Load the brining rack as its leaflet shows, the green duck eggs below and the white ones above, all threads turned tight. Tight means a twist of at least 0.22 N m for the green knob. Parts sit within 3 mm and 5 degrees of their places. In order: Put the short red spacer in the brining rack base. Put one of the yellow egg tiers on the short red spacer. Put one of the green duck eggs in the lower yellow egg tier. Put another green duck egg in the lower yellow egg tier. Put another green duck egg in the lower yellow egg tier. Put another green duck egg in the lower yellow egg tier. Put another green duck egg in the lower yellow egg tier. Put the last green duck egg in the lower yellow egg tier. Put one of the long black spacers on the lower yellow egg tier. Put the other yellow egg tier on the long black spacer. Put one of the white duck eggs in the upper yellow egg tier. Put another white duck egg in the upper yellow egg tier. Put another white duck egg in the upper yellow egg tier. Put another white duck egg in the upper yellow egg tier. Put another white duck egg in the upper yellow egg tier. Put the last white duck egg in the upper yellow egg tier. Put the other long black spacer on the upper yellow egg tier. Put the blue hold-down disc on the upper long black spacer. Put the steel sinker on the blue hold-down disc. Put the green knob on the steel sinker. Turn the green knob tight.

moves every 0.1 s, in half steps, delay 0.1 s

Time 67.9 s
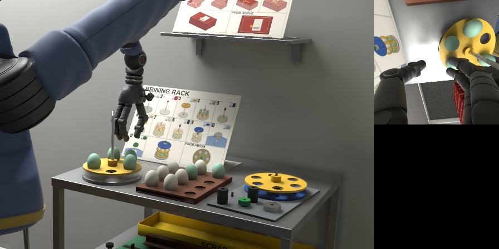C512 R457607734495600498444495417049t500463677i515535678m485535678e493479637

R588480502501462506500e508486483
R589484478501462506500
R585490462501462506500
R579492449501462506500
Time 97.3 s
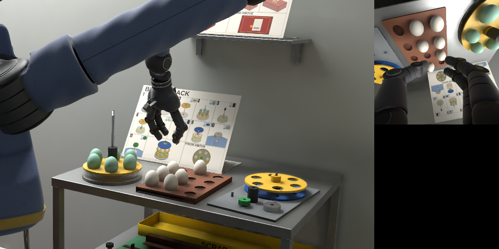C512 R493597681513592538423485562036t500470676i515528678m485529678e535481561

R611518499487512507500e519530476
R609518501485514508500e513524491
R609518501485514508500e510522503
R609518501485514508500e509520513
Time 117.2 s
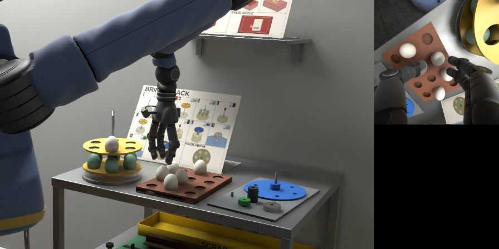C512 R486615687499600499450500587049t500464676i515535678m485535678e526483596

R498498500500500498500
hold
R498500502
R496514502
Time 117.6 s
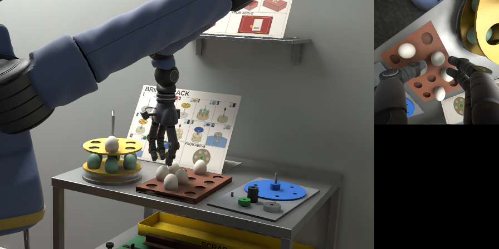C512 R486616687500600500451500587049t500464676i515535678m485535678e526484596

R496530502
R496548502
R498556502t500503500i500495499m500496500e510536519
R498546500t500504500
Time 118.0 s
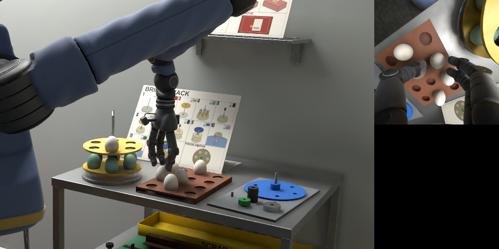C512 R486622688500600500451500587049t500464676i515535678m485535678e527488598

R496526500i500495499m500495500
R496510500t500504500i500496500m500496500
Rt500504500i500496500m500501500
Rt500504500m500501500
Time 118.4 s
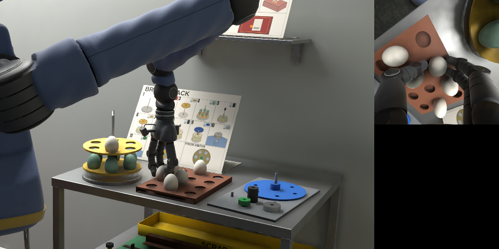C512 R486629688500600500451500587041t500468676i515531678m485531678e528492601

Rt500500501i500500501m500499500
Rt500502499i500498499m500496499
Ri500497499
R498492500t500504499i500496499m500496500
R500478500
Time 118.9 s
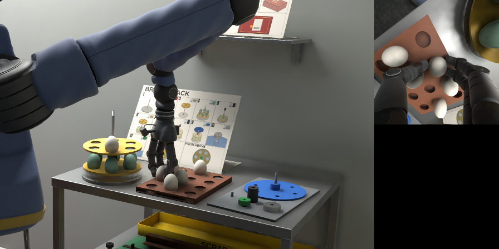C512 R486629688500600500451500587039t500469676i515530678m485531678e528492601

R498454502t500505499i500496499
R498428502m500496499e488460480
R488414513500496500500i500496499m500495499e477448489
R476414529500490500500t500506499i500495499
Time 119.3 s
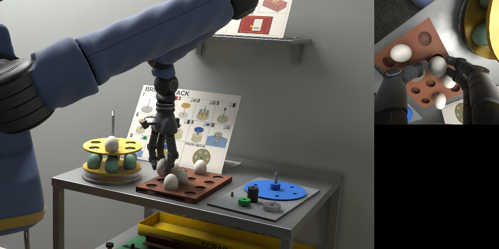C512 R486621688500600500451500587038t500470676i515529678m485531678e527487598

R462422552498486500500
R452432569498484500500
R444442578500484500500i500496499e444470562
R440448580500484498500e440472563
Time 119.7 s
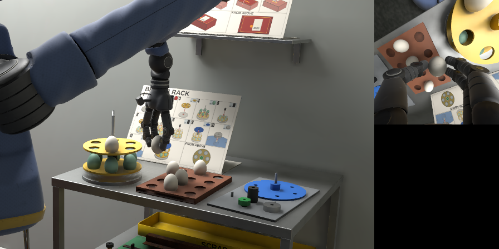C512 R480604697500600500443500582037t500470677i515529678m485530678e519477603

R435454577500482498500e440480567
R427464574500482500500e442488568
R419474569502484500500e442490566
R409486558502484500500e444496564
